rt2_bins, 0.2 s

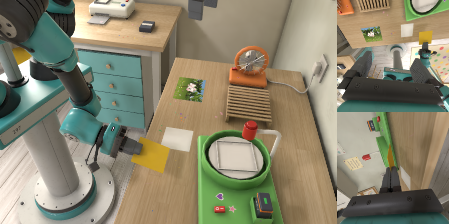R 591 -66 75, 91 28 -32, -30 -10 -95, 0. L 649 215 420, 0 0 -100, 0 -100 0, 94. Camera 933 -501 706, -36 66 -66, 87 49 1

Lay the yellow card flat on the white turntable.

0 155 143 144 124 139 136 255 128 128 128 128 128 128 0
